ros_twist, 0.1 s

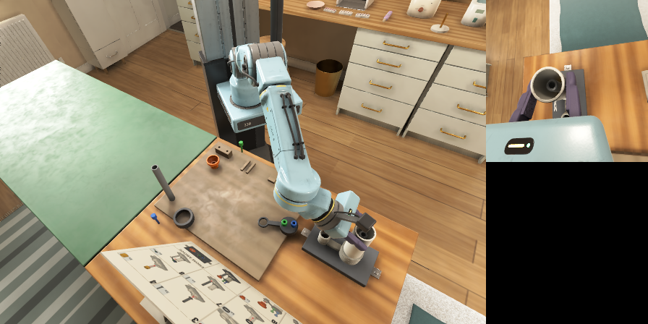R 843 -2 147, 61 55 -57, 66 -75 -2, 42. Camera 978 -270 701, -62 14 -77, 31 95 -8

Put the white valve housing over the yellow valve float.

twist: {linear: {x: 0.005, y: 0.003, z: -0.004}, angular: {x: 0.03, y: -0.06, z: -0.02}}
gripper: {position: 0.053}
